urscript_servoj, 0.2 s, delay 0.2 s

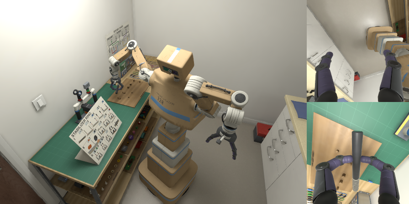R joints 45 127 -75 114 -56 14 130, 88 -618 132, 2 0 -100, 70 -71 1, 14, tips 0 -18 129, 0 12 130. L joints 143 -13 81 114 84 55 -108, 223 454 385, 0 0 -100, 0 -100 0, 126, tips 0 75 146, 0 -74 147. Torso joints 524. Base. Camera 866 579 1164, -56 -52 -65, -69 73 1
servoj([0.7771, 2.2170, -1.3125, 1.9824, -0.9797, 0.2500, 2.2745]) # right
rq_move(226) # right
set_thumb([0.000, -0.018, 0.129]) # right
set_index([0.000, 0.012, 0.130]) # right
servoj([2.4980, -0.2347, 1.4090, 1.9948, 1.4654, 0.9544, -1.8928]) # left
rq_move(0) # left
set_thumb([0.000, 0.075, 0.146]) # left
set_index([0.000, -0.074, 0.147]) # left
set_torso([0.524])
set_base([0.000, 0.000, 0.0000])

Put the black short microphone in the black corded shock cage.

servoj([0.5684, 2.3524, -0.8349, 1.9782, -1.1689, 0.5607, 1.8265]) # right
rq_move(255) # right
set_thumb([0.000, -0.001, 0.119]) # right
set_index([0.000, -0.014, 0.111]) # right
servoj([2.4988, -0.2344, 1.4094, 1.9944, 1.4663, 0.9557, -1.8916]) # left
set_base([0.000, 0.000, 0.0001])
